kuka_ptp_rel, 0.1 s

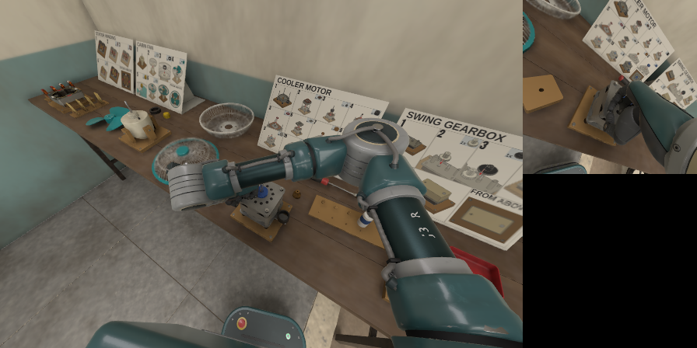R joints 90 -4 -98 109 61 -116 132, 400 128 114, 4 -11 -99, 91 -41 8, 0, tips 16 37 105, 19 56 109, 6 45 62, -10 43 56, -22 42 51. Torso joints 645. Base. Camera 130 16 563, 63 13 -76, 20 -98 0

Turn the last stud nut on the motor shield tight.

PTP_REL {A1 0.35, A2 0.63, A3 -0.31, A4 0.92, A5 -0.82, A6 1.48, A7 -2.15}
SET_thumb({thumb_x -2.4, thumb_y -6.0, thumb_z 2.5})
SET_index({index_x -1.5, index_y 7.0, index_z 5.5})
